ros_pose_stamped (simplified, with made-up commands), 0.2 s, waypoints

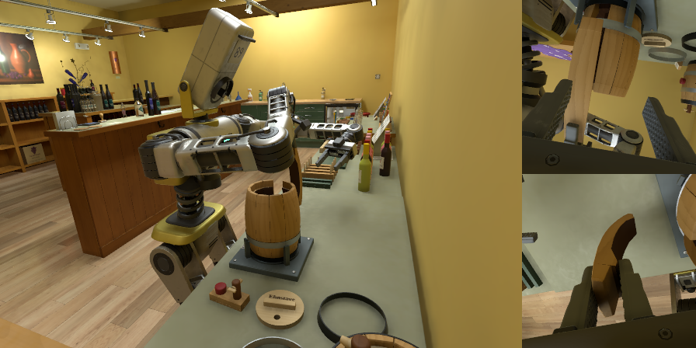R 295 129 305, 8 36 -93, -19 -91 -36, 21. L 392 257 240, -39 -81 -43, 90 -43 0, 70. Base. Camera 557 -791 554, -36 88 -31, 93 37 -5
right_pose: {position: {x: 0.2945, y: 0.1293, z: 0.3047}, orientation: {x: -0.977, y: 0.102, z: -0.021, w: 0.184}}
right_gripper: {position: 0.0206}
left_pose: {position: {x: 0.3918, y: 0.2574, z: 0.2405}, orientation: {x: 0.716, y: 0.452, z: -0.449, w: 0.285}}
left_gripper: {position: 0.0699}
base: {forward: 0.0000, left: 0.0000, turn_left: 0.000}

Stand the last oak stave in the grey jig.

right_pose: {position: {x: 0.2709, y: 0.1035, z: 0.3066}, orientation: {x: -0.992, y: 0.025, z: -0.005, w: 0.120}}
right_gripper: {position: 0.0000}
left_pose: {position: {x: 0.3915, y: 0.2573, z: 0.2403}, orientation: {x: 0.716, y: 0.452, z: -0.449, w: 0.284}}
